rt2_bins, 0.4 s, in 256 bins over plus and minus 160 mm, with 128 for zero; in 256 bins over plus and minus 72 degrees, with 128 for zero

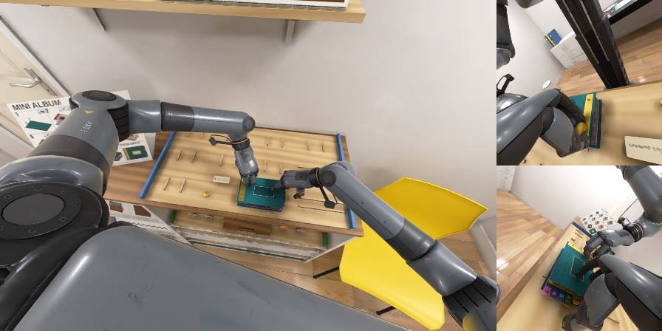R 456 -12 59, 0 15 -99, -1 99 15, 47, tips 17 3 123, 27 89 125, 6 44 75, -13 40 67. L 459 152 70, 0 1 -100, 70 72 1, 23, tips 17 -27 123, 25 -67 125, 6 -67 124, -13 -42 60. Base. Head 19 56. Camera 117 23 704, 53 18 -83, 32 -95 0

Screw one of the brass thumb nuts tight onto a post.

0 128 128 128 128 128 128 135 128 128 128 129 128 128 128 128 128 128 128 128 127 128 128 129 128 200 192 128 129 128 128 128 128 128 128 128 128 129 131 128 128 128 128 128
